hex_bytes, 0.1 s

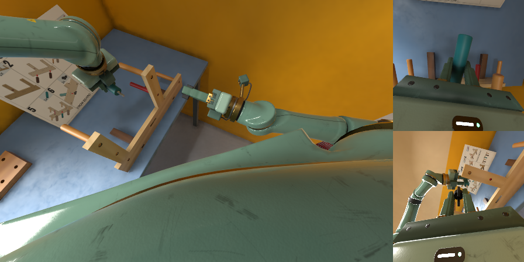R -17 347 268, -91 1 41, 21 87 45, 20. L -300 417 346, -25 94 24, 58 -5 81, 26. Base. Camera 631, 2 92 39, 100 -2 0

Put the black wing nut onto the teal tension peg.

800800800800800800E827D47EA85F7DB82776DD8D800800800
